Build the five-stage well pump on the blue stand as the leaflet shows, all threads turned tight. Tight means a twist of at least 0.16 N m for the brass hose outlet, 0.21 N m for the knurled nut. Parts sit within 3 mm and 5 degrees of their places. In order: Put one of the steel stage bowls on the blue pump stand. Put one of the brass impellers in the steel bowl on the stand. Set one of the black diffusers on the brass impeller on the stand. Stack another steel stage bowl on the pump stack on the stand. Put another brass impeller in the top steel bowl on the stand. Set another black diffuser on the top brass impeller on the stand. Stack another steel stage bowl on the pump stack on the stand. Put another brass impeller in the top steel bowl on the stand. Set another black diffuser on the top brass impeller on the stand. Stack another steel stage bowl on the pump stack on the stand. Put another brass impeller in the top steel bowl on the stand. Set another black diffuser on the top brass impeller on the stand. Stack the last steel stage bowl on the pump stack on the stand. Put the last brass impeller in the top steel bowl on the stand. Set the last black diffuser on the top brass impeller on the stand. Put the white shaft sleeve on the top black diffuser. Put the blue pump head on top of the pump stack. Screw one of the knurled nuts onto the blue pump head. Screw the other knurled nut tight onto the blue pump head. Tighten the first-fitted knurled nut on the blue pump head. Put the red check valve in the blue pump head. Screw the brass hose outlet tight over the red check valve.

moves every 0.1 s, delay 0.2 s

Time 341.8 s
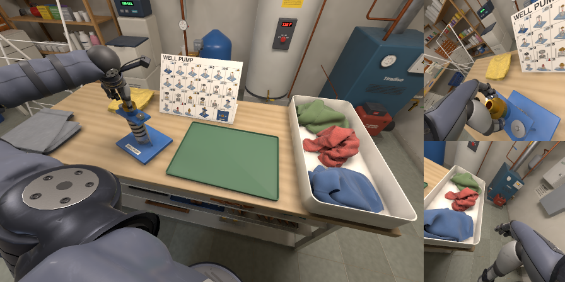C547 R632577275500600500559500580096t515488623i521606624m504606625r487607622l472604602e613510176 L421590382500600500550500413043t516483625i523425625m506424625r490460566l478460559e380541299 E536547

L500500500500523500500t501479495i499511498m500511497
L500499500500521499500t499481496r500500497l501500497
L499500500500515499500t497480495i499512498m500511497r500500497
L500500500500512500500m500510498r500500497l500500498
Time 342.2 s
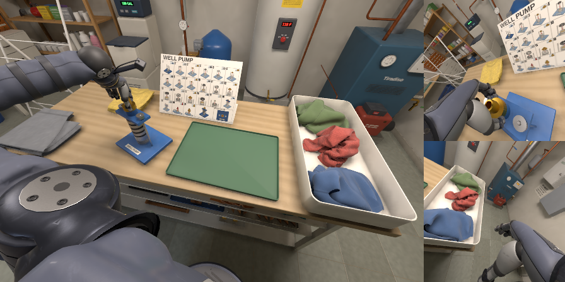C547 R632577275500600500559500580096t515488623i521606624m504606625r487607622l472604602e613510176 L421590382499600500529500404040t518480624i523425625m506425625r490460564l479460558e378540294 E536547

L500501500500511500500t493480495r500500497l500500498
L500501500500511500500t492480495r500500497l500499498
L499501499500511500500
L499501500500512500500t491480495i500510498r500499498l500499498
